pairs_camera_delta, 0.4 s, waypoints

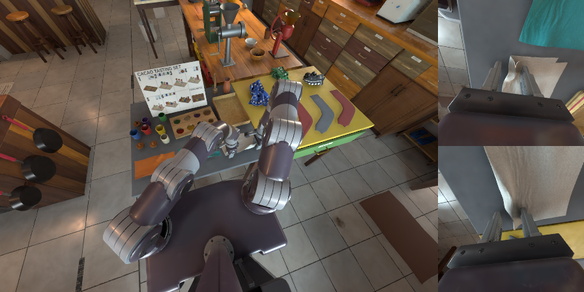R 247 -10 955, 1 48 88, -30 -84 46, 41. L 66 43 925, 0 49 87, -29 -84 47, 41. Base. Camera 845, 0 -49 -87

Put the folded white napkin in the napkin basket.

R: position x=-1 y=-3 z=+1 grip=-25 | L: position x=-1 y=-1 z=+1 rotation rx=+0.0 ry=-0.5 rz=+0.2 grip=-25 | base forward=-1 left=+0 turn_left=+0.0
